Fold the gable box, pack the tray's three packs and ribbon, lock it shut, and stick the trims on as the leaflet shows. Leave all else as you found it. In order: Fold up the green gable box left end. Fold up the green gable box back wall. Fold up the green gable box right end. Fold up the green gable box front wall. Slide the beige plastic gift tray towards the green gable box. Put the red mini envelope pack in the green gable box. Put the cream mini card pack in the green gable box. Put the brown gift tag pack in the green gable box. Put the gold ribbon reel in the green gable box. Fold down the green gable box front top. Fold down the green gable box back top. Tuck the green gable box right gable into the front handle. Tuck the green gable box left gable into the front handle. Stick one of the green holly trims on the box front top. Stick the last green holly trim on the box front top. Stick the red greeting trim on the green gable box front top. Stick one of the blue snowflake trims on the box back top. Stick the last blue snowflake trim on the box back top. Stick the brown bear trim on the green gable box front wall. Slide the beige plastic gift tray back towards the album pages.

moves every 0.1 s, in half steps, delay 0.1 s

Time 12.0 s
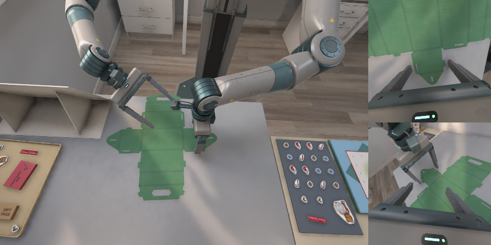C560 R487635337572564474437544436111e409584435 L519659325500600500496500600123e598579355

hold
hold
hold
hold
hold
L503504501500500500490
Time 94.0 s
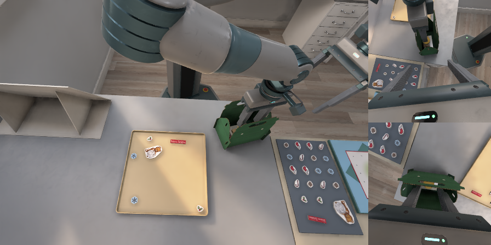C560 R564632329500600500403500474055e487533315 L604611342459591489474500597120e677561421

R447366488e434418508
R416400481502492498500e398444507
R396440477503480492500
R392478479503460484506
R398506483502438474500
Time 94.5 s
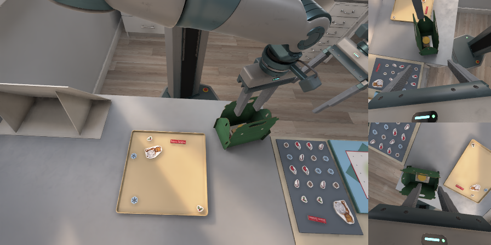C560 R551609326503600500405503468055e471518316 L604611342459591489474500597120e677561421

R410524486501422468512 L486498499502500496500
R421534489497414462500 L467496495503500488500
R435544494493414460512e359566540 L439496487506500475500
R451552496486414457500e381566544 L410496480509500465500
R474562500482416457511 L391500473512500457503
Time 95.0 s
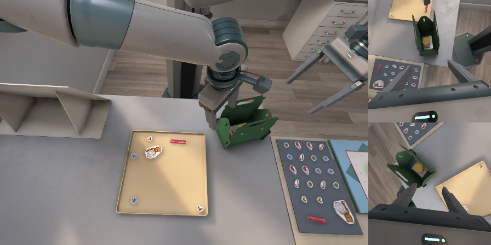C560 R534615323525597507439521423085e437528322 L599611341466594491474500597120e674559416

R494572503478416456500 L383510472512500453500
R510576505474418454512 L393512473510500455500
R521580508470420452500e469572519 L412516479509500463500e376466390
R525578510468428455512 L439512487506500473500
R525568510468438459500 L467506495
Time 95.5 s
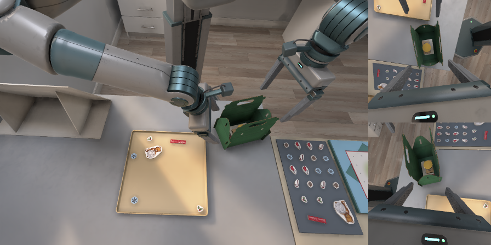C560 R534631323549586514500516401120e423543329 L577613335496600499474500597123e650552388

R521550506475456470508
R512528503484474481500
hold
hold
L500498502500500500500
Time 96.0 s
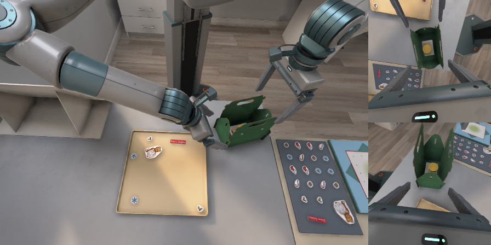C560 R537639324559579516527500404128e421552331 L574614334500600500474500597123e644550383

hold
hold
L500498504
L500498504
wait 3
R502498504 L502498504
R504496506 L504500504
hold
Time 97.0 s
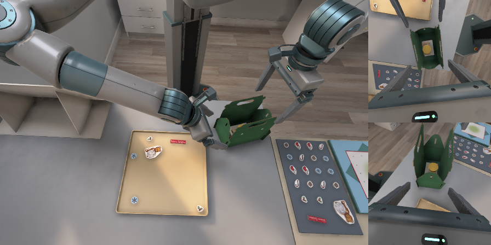C560 R537639324560579516526500404128e421552331 L574614334500600500474500597123e644550383

hold
hold
hold
R512512505 L500516502
R523526506 L500534502
R535540509 L502554502
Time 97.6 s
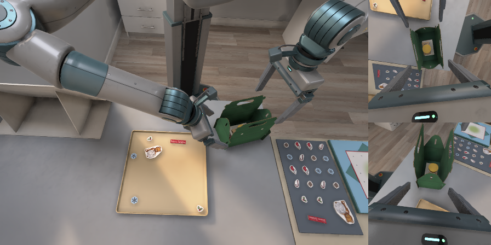C560 R537639324560579516526500404128e421552331 L574614334500600500474500597123e644551383

R539546509 L504562500
R539544511 L504562500500498500500
R533538509 L502556500
R523524508 L500536500
hold
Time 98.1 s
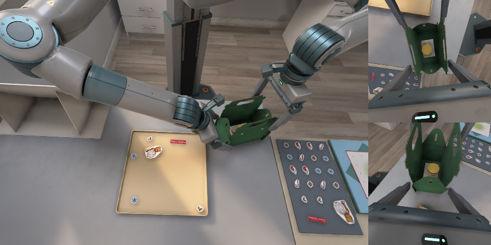C560 R545648325560579517527500404128e429557327 L575626334500600500473500596123e643558384

L500504502
hold
hold
R500498502500500500482
hold
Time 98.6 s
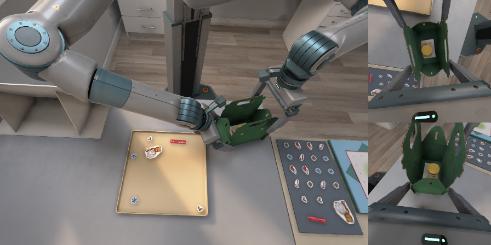C560 R546650326560579516526500404128e431559327 L575629334500600500473500596123e643560384

hold
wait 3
L500500504500500500466
L500502504500500500460
L500504504500500500460
L500506502498500500471
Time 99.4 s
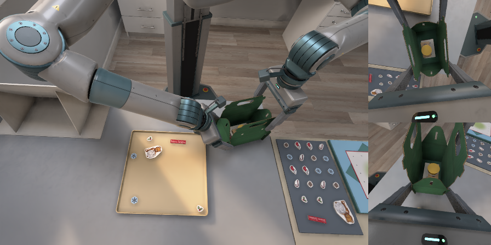C560 R546650326560578517526500404112e431559327 L575629334500600500473500596090e643560384

L500506502
L500506502500500500490
L500510504500500500490
L500512502500500500490
L500514502500500500490
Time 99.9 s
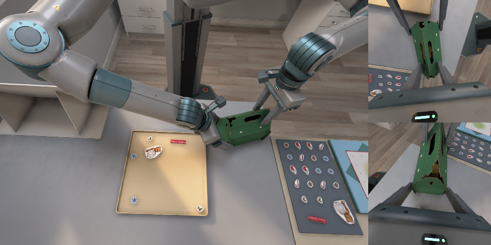C560 R546650326560579516526500404112e431559327 L575630334500600500473500596051e643560384

L500516504500500500490
L500520504500500500490
L500522504500500500490
L501526506502500500490
L500524504500500500492
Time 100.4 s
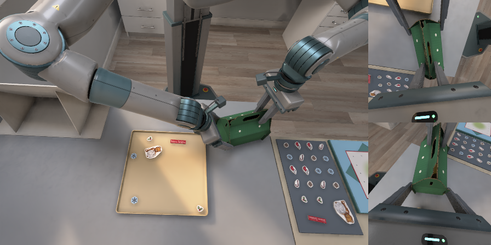C560 R546650326560579516526500404112e431559327 L575633334500600500473501596022e643562385

L500526504
L502528504500502500493
L502526504
L502526504
hold
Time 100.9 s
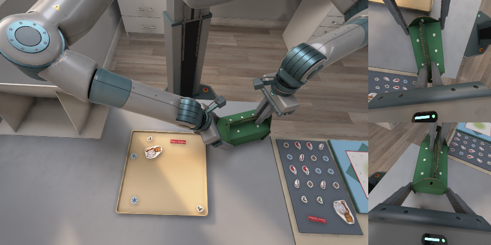C560 R546650326560579517527500404112e431559327 L575637334500600500473500596012e642565385

L502512504500500500500
hold
hold
hold
L502502502500500500494
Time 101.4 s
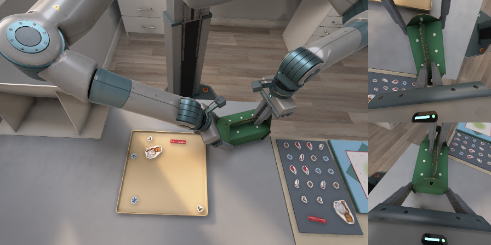C560 R546650326560579517527500404112e431559327 L574639334500600500474500596012e642566385

L502502502500500500494
hold
hold
hold
hold
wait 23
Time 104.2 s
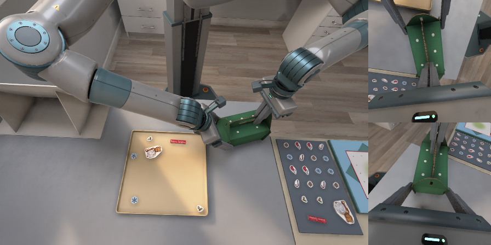C560 R546650326560578516526500403112e431559327 L575639334500600500473500596003e642566385

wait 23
R502498504500498500510
hold
hold
hold
R492488499e498486498
R476474496e480478506
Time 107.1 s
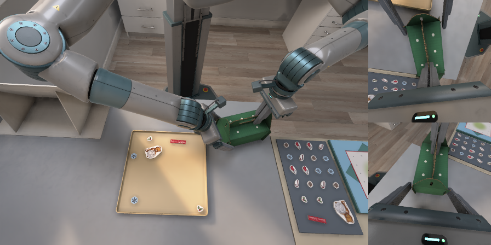C560 R546650326560578517527500404122e431559327 L575639334500600500473500596003e642566385

R459456489e463470513
R449446490e448472523
R453444488
R465452493
R480462498500498500477
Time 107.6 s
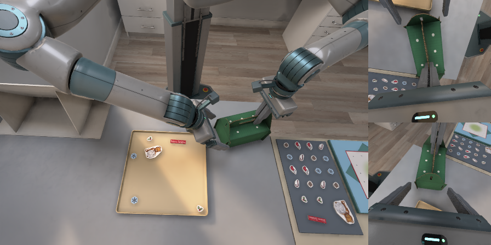C560 R538642324560578517527500404122e423553330 L575639334500600500473500596003e642566385

R490468501
R496472502500500500460
R496472502500500502468
R500474504500500502460
R504474504500500500468
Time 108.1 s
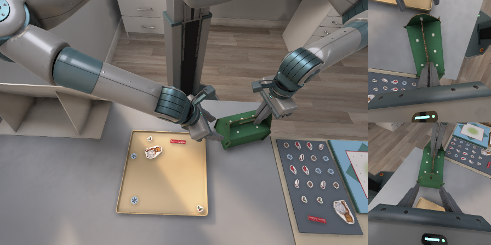C560 R535636323560578517527500404067e419550332 L575639334500600500473500596003e642566385

R519478508500500500476
R535482513
R548488516
R550494516
R543500514
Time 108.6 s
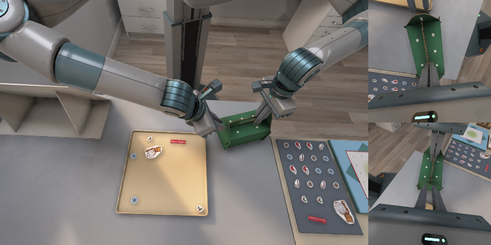C560 R540631324559579517527500404016e422549330 L575639334500600500473500596003e642566385

R533504511
R523504510e523502488
Re513500493
hold
R506500505
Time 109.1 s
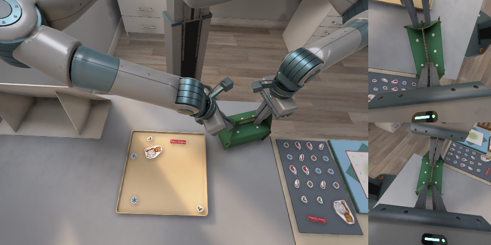C560 R546632326559579517527500404016e427549327 L575640334500600500473500596003e642566386

hold
hold
R504500504 L498500502500500500513
R502498504 L498496502
L498476504
L500450504
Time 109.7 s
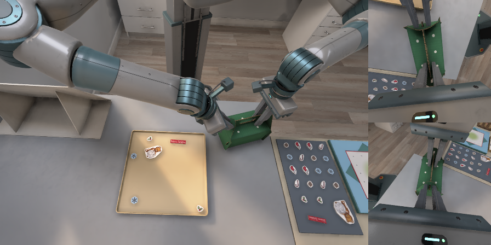C560 R546632326559579517527500404016e427549327 L575639334500600500473500596016e642566385

L504418504
L508404505498498504500
L529418512492498527500e572474546
L550442518486500553500
L572470524480500576500
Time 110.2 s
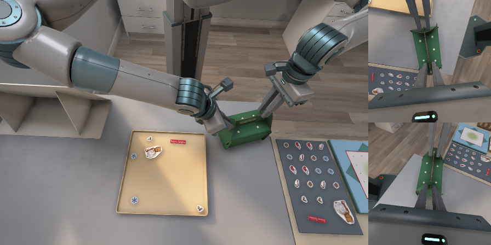C560 R545632326559579517527500404016e427549327 L578624335489599497473500596016e652559391

L576488526477500584500
L562518519478498572500
R498498502 L537544511483498556500
L506554501487500537500
L486548495492500525500
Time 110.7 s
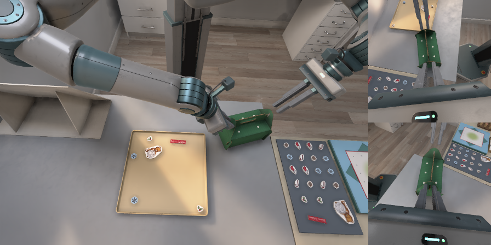C560 R546632326559579517527500404016e427549327 L588626338447584485473500596016e670573417

L471530492
L465516491
L467508493
L474506496
L484504499
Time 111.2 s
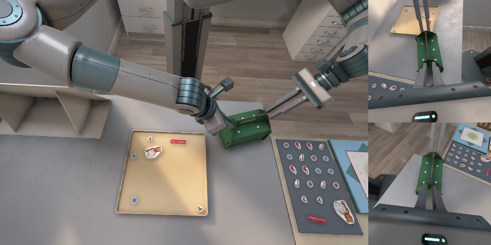C560 R546632326559579517527500404016e427549327 L583632336441579484473500596016e669581420

L492502501
hold
hold
R480484498 L519490508
R455472490498498500500 L546478516
R416468485490492503500 L583460527502500496500e541460539
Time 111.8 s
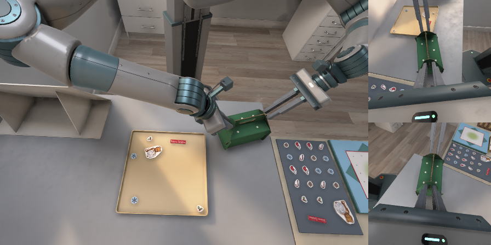C560 R544631326559579517527500404016e426549327 L583632336441579484473500596016e668581419

R388478485481480510500 L607444535501500490519
R367508491467460517500e435476542 L624438540506500479500
R355538494458442526505e447482537 L626436539508500471540
R349562497453428532500e457490532 L611444533509500469540
R347570497453422536503e464492527 L591456526508500473540
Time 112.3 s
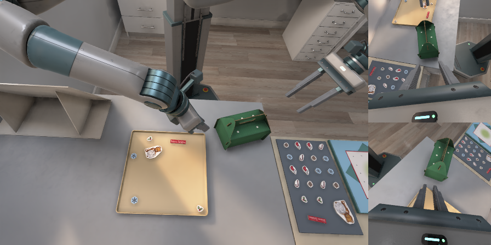C560 R520631323548587513549486414021e412544336 L605620343450585485473500596074e677570427

R345570499457418538500 L558472517506500481540
R347568499461416539503 L529486510505500490518
R347566499467416541500
R351564499471418541504
R371554499479428536500 L500498502
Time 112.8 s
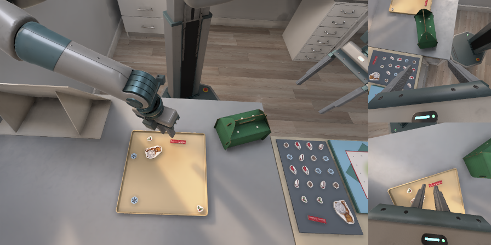C560 R489646322518598506591486461032e404544343 L615616345459591489473500596120e680562429

R398542501486442529500
R436526501492464521500
hold
hold
R498500502500498502500
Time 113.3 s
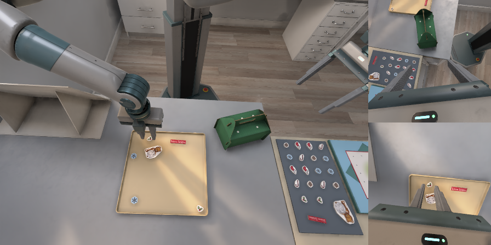C560 R472653322501600500600499492032e401545346 L615616345459591489473500596120e680562429

R500498502
Re509494491
hold
hold
hold
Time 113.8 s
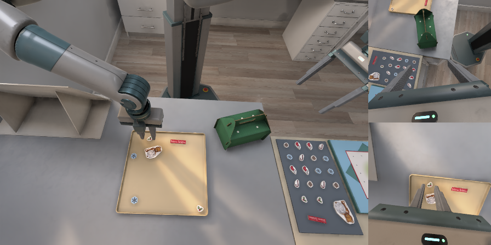C560 R472653322500600500600500493032e401544345 L615616345459591489473500596120e680562429

hold
hold
hold
R498498502
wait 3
R502514502500498500500
R502528502500494500500
R502538502
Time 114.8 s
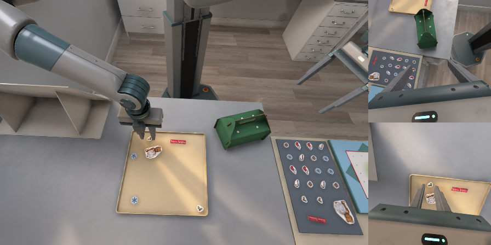C560 R472653322500600500600500493032e401544345 L615616345459591489473500596120e680562429

R502534502
R502522502
hold
hold
hold
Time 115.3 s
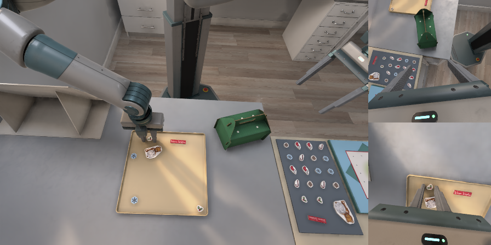C560 R472660322500600501600500495032e404547343 L615616345459591489473500596120e680562429

R500498502498500500486
hold
hold
R500498502500500500500
R500498502500500500497
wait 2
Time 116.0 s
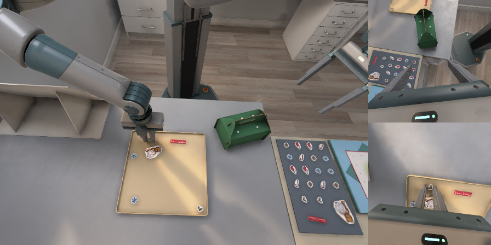C560 R472660322500600500600500495020e403547343 L615616345459591489473500596120e680562429

R504474504
R512450505500504500500
R541424511498524500500
R570414518498548500500
R603408525498566498500e556478451
R619404528498578498500
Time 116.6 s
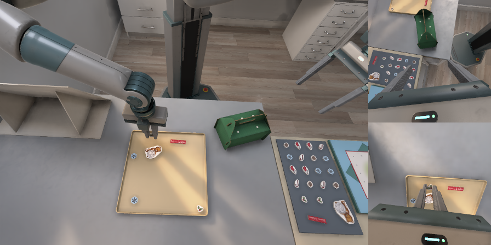C560 R477650323500600499599500484020e404545343 L614616345460591489473500596120e680562429

R627402529498582498500
R629402531496584496500
R631406533496584496500
R635414535497586494500e623472431
R641428534497588494500e639472432
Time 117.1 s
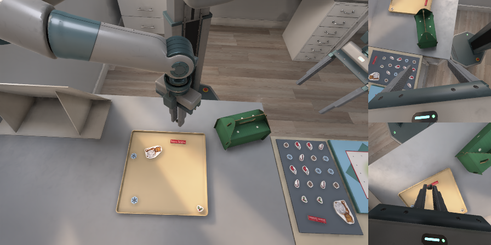C560 R503631328501600496575497433020e421540330 L615616345459591489473500596120e680562429

R650444535497588494500e655482435
R654468537497588494500e666494444
R658486539497586492500e673508453
R658500539497586492500e676516465
R658504539497584490500e677522481 L498496502
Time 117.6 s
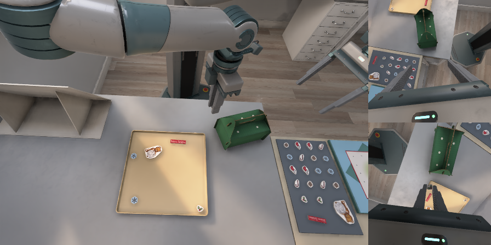C560 R533620335501600494521494403020e452536317 L615616345459591489473500596120e680562429

R656508539497584490500
R650508537497580490500
R629506531497568492500
R601506525497554492500
R561502515497534494500
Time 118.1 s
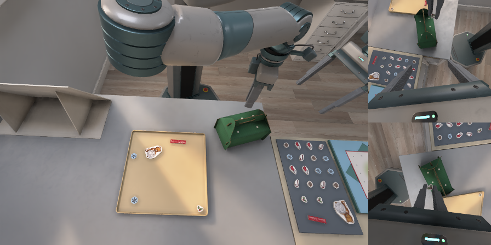C560 R565622342502600491464492407020e487541315 L615616345459591489473500596120e680562429

hold
hold
R498498500500500498500
hold
hold
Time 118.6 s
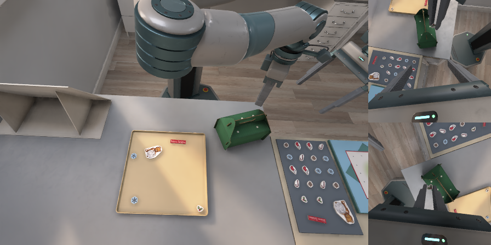C560 R573622344503599490451492413020e495543316 L615616345459591489473500596120e680562429

R498516500
R498534498
R498552496
R497560494
R497560494e502532504
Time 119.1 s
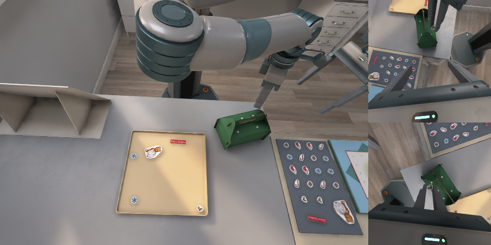C560 R573627344503599490451493413020e495546316 L615616346459591489473500596120e680563429

R499554494e502530504
R500542496
R498532498
R498518500
R498508500500500500503
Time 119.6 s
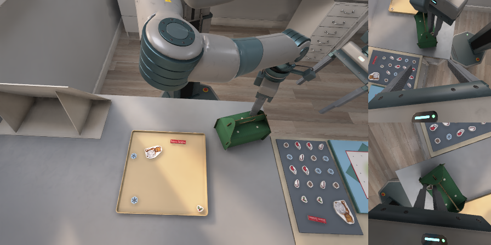C560 R573638342503599490451493413020e495552317 L615616345459591489473500596120e680562429

hold
hold
R496498498
R494498495
R494492495
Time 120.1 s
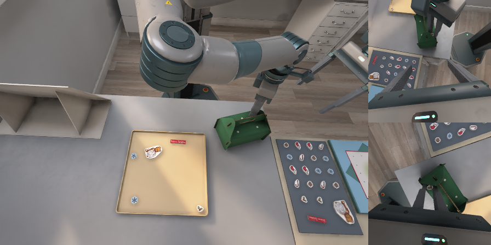C560 R573639342503599490451493413023e495553317 L615616345459591489473500596120e680562429

R496484498
R498480502
R498484502
R498490502
R498494500500500500477
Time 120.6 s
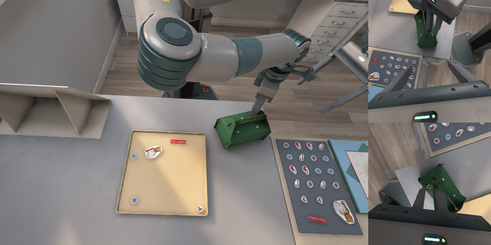C560 R573636342503599490451493413023e495551317 L615616345459591489473500596120e680562429

hold
hold
hold
R498500502
R498504500510500501500
R500508496520500504500
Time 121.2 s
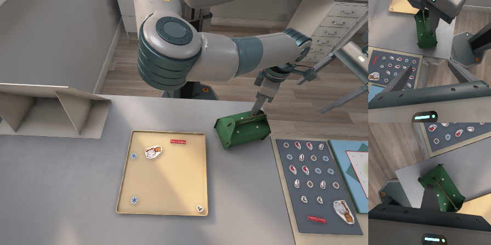C560 R573636342502599490451493413000e495551317 L615616345459591489473500596120e680562429

R499514494520500504500
R500518498
R498514502504500502500
hold
hold
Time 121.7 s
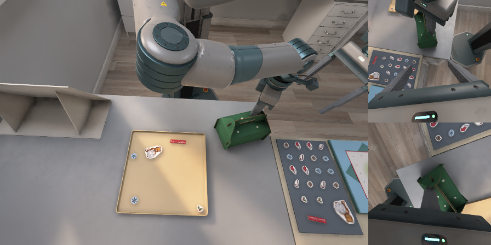C560 R573638341500600500451500413000e494553317 L615616345459591489473500596120e680562429

hold
R498482502
R498454502
R498418502
R494398497
R473404470500506500500e467438491
